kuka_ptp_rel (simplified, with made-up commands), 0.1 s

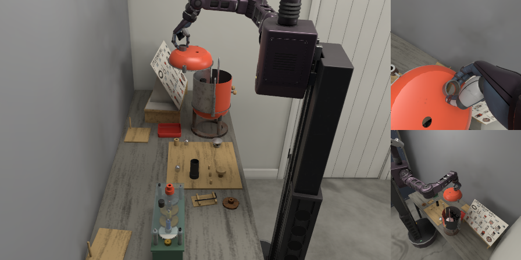R joints 108 78 -101 100 89 -73 22, 464 -366 503, -25 4 -97, 97 4 -25, 28, tips 13 22 104, 20 64 105, 5 63 104, -9 36 47, -19 35 43. Torso joints 918. Base. Camera 135 1104 983, 15 -84 -52, -98 -19 3

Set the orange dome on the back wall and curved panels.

PTP_REL {A1 0.25, A2 2.28, A3 0.77, A4 -0.38, A5 0.95, A6 -0.61, A7 -3.46}
GRIP(13.2)
SET_base({forward -0.1, left 0.3, turn_left -0.01})
